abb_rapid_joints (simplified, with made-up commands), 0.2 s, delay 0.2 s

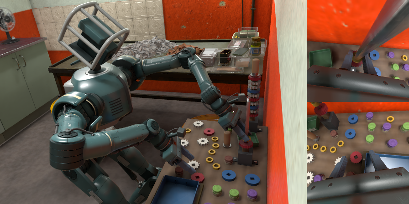R joints 115 53 -124 132 -130 53 77, 463 -161 96, 62 20 -76, 30 -95 -1, 63. L joints 102 13 -107 80 -116 58 71, 640 8 127, 66 -10 -74, -14 -99 1, 27. Torso joints 266. Base. Camera 675 -863 741, -38 80 -46, 92 37 -12
T_ROB_R: MoveAbsJ [114.7,53.5,-124.0,131.5,-130.1,52.8,77.0], v10, fine, tool0;
T_ROB_R: g_MoveTo 62.7;
T_ROB_L: MoveAbsJ [102.0,13.5,-107.4,79.8,-116.0,57.7,71.0], v10, fine, tool0;
T_ROB_L: g_MoveTo 27.1;
Set_torso [265.9];
Set_base [0.0,0.0,0.0];

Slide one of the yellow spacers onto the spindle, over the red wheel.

T_ROB_L: MoveAbsJ [101.5,13.4,-107.6,79.7,-116.5,57.5,71.2], v10, fine, tool0;
T_ROB_L: g_MoveTo 23.7;
Set_base [-0.1,-0.1,0.0];
